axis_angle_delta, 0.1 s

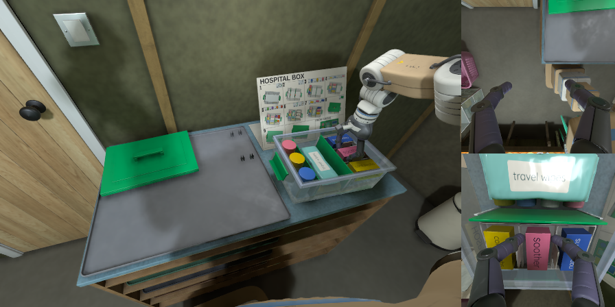R 430 -569 105, 0 -3 -100, 99 -11 0, 45, tips 0 -31 146, 0 30 147. L 368 349 384, 0 0 -100, 0 -100 0, 91, tips 0 54 146, 0 -53 147. Base. Head -18 46. Camera 96 -26 600, 66 -21 -72, -31 -95 0

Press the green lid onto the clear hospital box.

right position: 0.0 0.0 0.9; gripper: 4.5; thumb: 0.0 0.0 0.0; index: 0.0 0.1 0.0
left position: 0.0 0.0 0.0; rotation: -0.99 -0.12 0.00 0.1; gripper: 9.2; thumb: 0.0 0.1 0.0; index: 0.0 0.0 0.0
base: 0.0 0.0 0.0
head: 0.0 0.1
